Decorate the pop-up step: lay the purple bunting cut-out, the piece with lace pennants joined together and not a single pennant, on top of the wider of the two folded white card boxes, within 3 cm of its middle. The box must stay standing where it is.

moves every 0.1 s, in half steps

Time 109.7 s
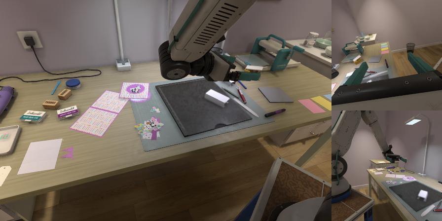C541 R566565372595517525526495404110

R500500500500500500460
R492502499500500503460
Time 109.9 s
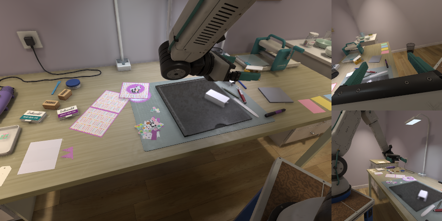C541 R566565372595517525526495404110

R477506495499500508460
R450514489496500518500
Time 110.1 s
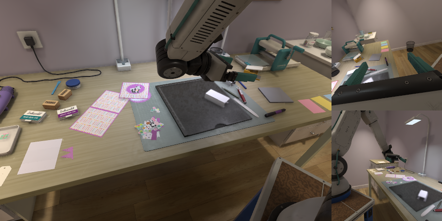C541 R562566372594522525527495404098

R420524481493500527500
R403530478490502534462
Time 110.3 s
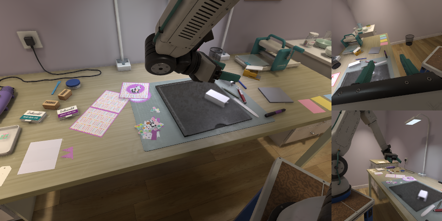C541 R552569369591533524527495404055

R398530477491502536500
R398530477491502536500
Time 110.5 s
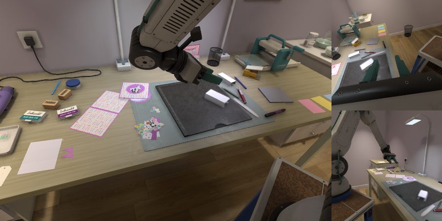C541 R541572367586546522527496404045

R397532476490502537500
R398532477490502537500
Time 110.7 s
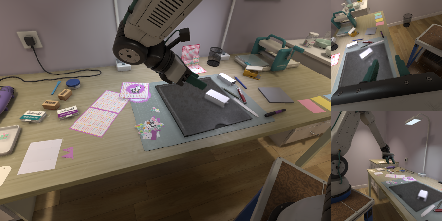C541 R529576364579558520527496404045

R398532477491500536500
R397532476491500536500
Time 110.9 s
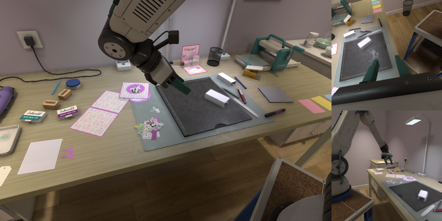C541 R518580362570569518528497404045

R395532477490502537500
R395532477490502537500
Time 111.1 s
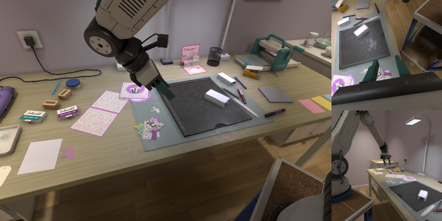C541 R506583360560578515527497404045

R395532477491502536500
R395534477491502536500
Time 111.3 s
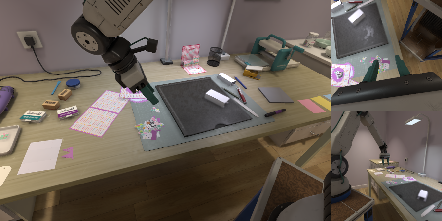C541 R494587357550586512527498404045

R395534477490500537500
R395534477490500537500
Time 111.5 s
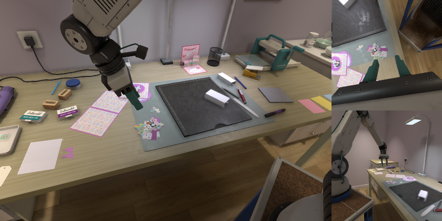C541 R485589355541591509527498404045

R395536477490502537500
R396536478491502539500
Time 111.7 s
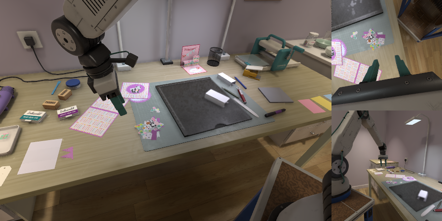C541 R474593353528596506527498404045

R396536478492502537500
R396538478491502536500
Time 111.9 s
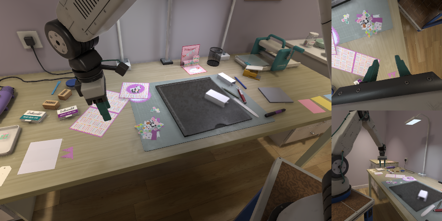C541 R459598350511599502527499404045

R398542477490500537500
R399542479491500539500
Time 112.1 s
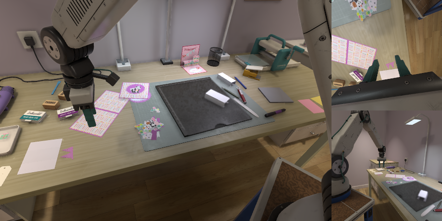C541 R448603347498600498527499404045

R400546478490502537500
R404552480490502537500
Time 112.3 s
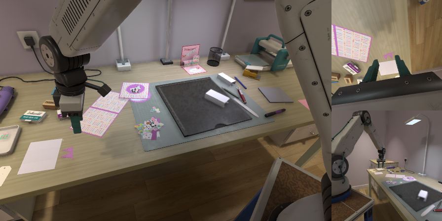C541 R437608345484599495526499404045

R407556480492502537500
R421558483493502535500
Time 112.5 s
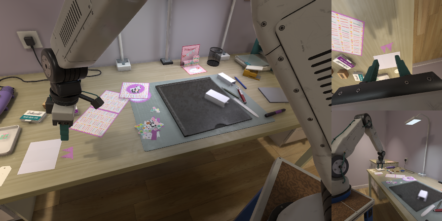C541 R427614343471595492526500403045

R439560487492500530500
R461552494494500522500
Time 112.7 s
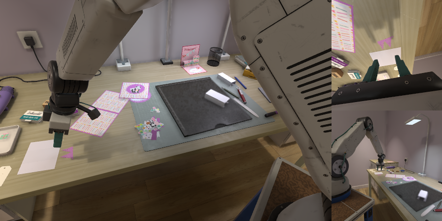C541 R421621341462592489526500403045

R483538497
R496522501
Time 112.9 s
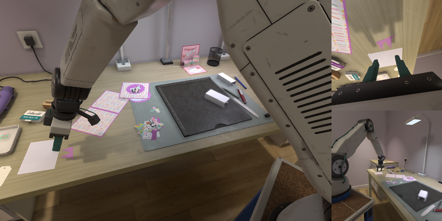C541 R419624341459591489526500403045

hold
hold
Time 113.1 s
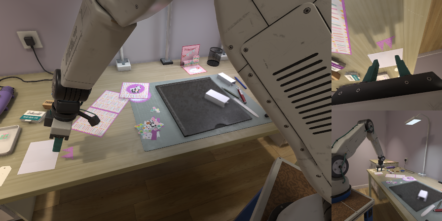C541 R419625341459591489526500403045

R502502499
R500510497
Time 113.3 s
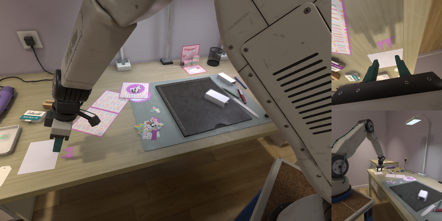C541 R419625341459591489526500403045

R497520495
R495532493
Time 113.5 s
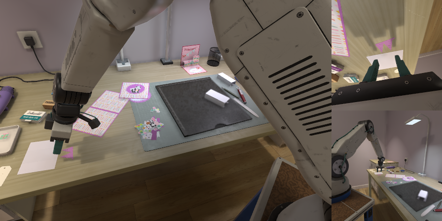C541 R419628341459591489526500403045

R495540493500498500500
R494538495
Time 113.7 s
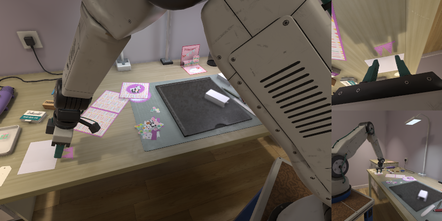C541 R418633340460591489526500404045

R494530495
R496518498
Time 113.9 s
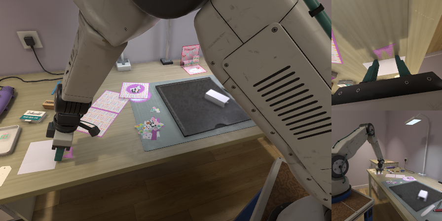C541 R418635339460591489527500404045

R499512498
R500504500
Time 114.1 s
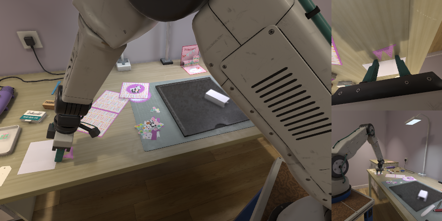C541 R418636339459591489526500404045

hold
R500502500500500500497
hold
hold
R500502500500500500496
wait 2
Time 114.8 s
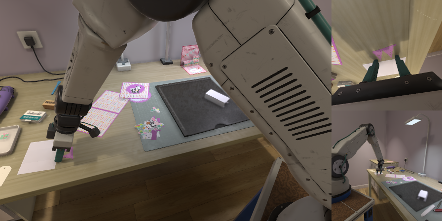C541 R418636339459591489526500404045

hold
R500502500500500500497
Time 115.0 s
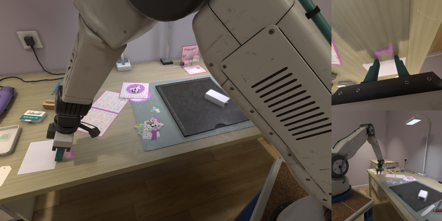C541 R418636340459591489526500404041

hold
R500502500500500500497
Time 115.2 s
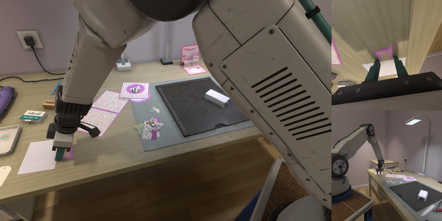C541 R418636340459591489526500404038

hold
R500502500500500500497
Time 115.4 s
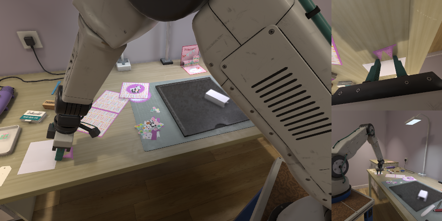C541 R418636340459591489526500404035

hold
hold
R500502500500500500496
R500502500500500500509
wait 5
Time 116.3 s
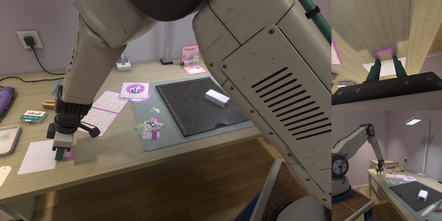C541 R418636340459591489526500404034

hold
hold
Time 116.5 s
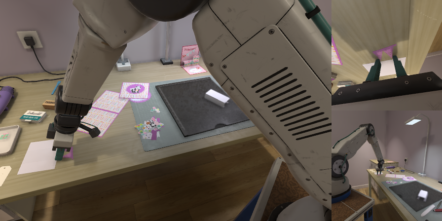C541 R418636340459591489526500404034

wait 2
R502492499
R507478503
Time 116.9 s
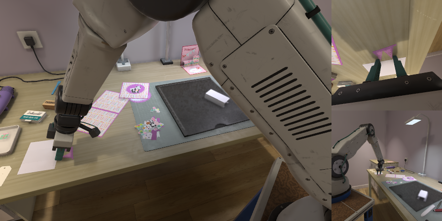C541 R418636340459591489526500404034

R522460514500508500500
R540448525500516500500
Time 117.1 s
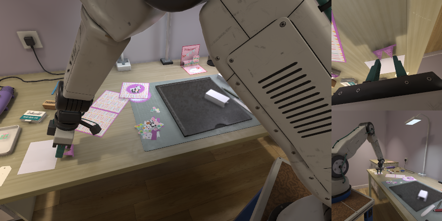C541 R419633340459591489526500403034

R558446537500522500500
R575452547500526500500
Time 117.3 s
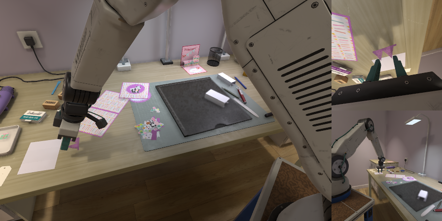C541 R424627343458590492518500402034

R583462551500528500500
R587468553500528500500
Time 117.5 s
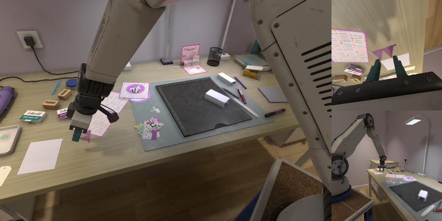C541 R435621350457590498505500400034

R587474553500526500500
R588478555500526500500
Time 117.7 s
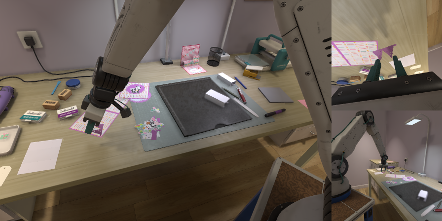C541 R445618356457590502495500400034

R590482554500528500500
R591484555502528499500
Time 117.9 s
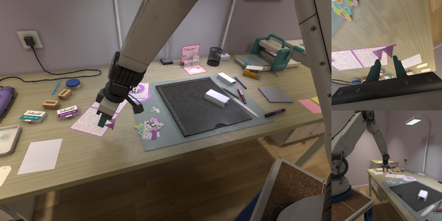C541 R455616362457590507484500401034

R591486555502528499500
R590490554500528500500
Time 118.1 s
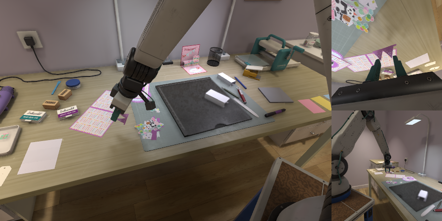C541 R465614368458590512474500403034

R590490554500526500500
R591490555500526500500
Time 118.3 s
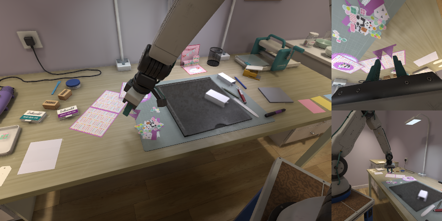C541 R473613372459590515466500406034

R591494555500528500500
R591496555502528499500
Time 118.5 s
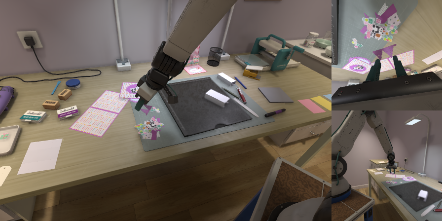C541 R486612380461590520454499411034

R593498554502528499500
R594498556500528500500
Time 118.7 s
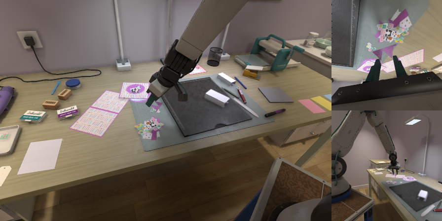C541 R493612385462590523448500415034

R592500557500528500500
R591500555502528499500
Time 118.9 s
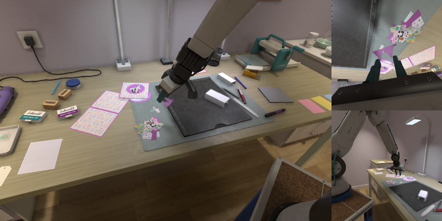C541 R507611392465590528437499423034

R592502552502528499500
R593504554500526500500
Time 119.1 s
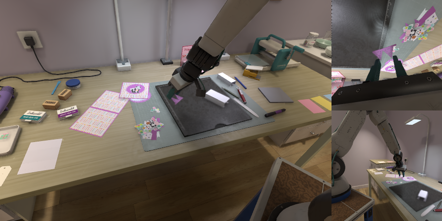C541 R517612398469590532429500430034

R593506554500526500500
R593506554502528499500
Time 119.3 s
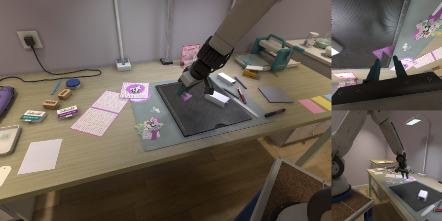C541 R527612404472590534422499437034

R593510554502528499500
R593512554500528500500
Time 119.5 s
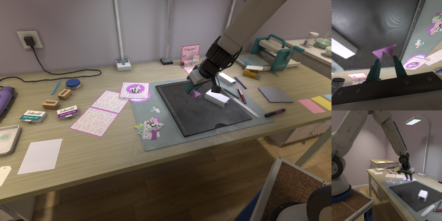C541 R538613410476589538416500446034

R592514552500528500500
R590518551502528499500
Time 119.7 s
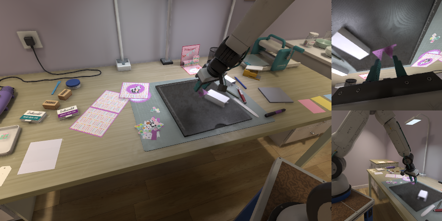C541 R548615416480589540411499455034

R588524550502526499500
R583528547502524499500
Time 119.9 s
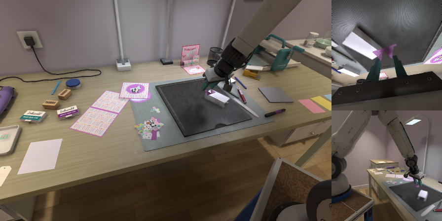C541 R556616420483589542407500463034

R567528538502522499500
R549528527500518500500
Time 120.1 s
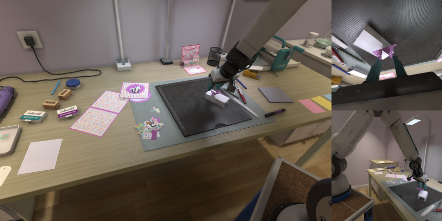C541 R564620425487589543404500471034

R529524516500510500500
R514518510
